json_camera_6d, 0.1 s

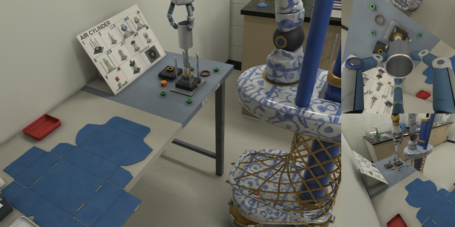R 56 -355 1206, 10 79 61, -53 56 -64, 52, tips 0 -32 146, 31 17 146, -29 17 146. Base. Camera 1580, -10 -78 -61
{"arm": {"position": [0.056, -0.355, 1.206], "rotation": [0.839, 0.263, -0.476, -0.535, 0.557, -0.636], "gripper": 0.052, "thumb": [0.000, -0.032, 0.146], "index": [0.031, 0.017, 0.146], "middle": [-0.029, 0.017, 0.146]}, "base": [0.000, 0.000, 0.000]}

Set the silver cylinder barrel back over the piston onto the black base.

{"arm": {"position": [0.063, -0.318, 1.238], "rotation": [0.839, 0.263, -0.476, -0.534, 0.561, -0.632], "gripper": 0.037, "thumb": [0.000, -0.016, 0.140], "index": [0.009, 0.006, 0.138], "middle": [-0.008, 0.007, 0.138]}, "base": [0.000, 0.000, 0.000]}
